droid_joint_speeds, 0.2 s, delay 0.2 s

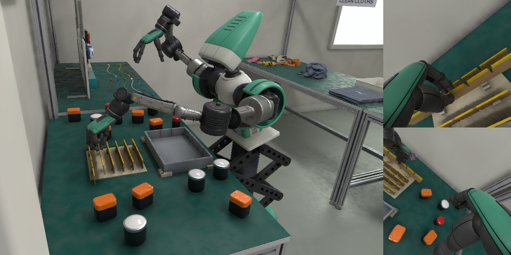R joints 154 61 -82 115 102 -103 56, 424 -197 337, 0 0 -100, 100 0 0, 96, tips 15 -12 123, 21 106 124, 4 106 125, -13 107 122, -28 104 102. L joints 110 22 -86 72 63 -70 49, 710 50 73, 0 1 -100, -100 9 0, 0, tips 15 -41 124, 24 -55 126, 7 -55 125, -10 -40 60, -21 -40 55. Torso joints 123. Camera 864 1050 590, -43 -81 -40, -89 45 5

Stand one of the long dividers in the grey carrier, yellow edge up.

[0.00, 0.00, 0.00, 0.00, 0.00, 0.00, 0.00, 0.00, 0.000, 0.000, 0.000, 0.000, 0.000, 0.000, 0.000, 0.000, 0.000, 0.000, 0.000, 0.000, 0.000, 0.000, 0.000, 0.11, 0.29, 0.10, 0.61, 0.02, -0.30, 0.24, 1.00, 0.000, 0.000, 0.000, 0.000, 0.000, 0.000, 0.000, 0.000, 0.000, 0.000, -0.004, -0.007, 0.000, 0.000, 0.000, 0.000]
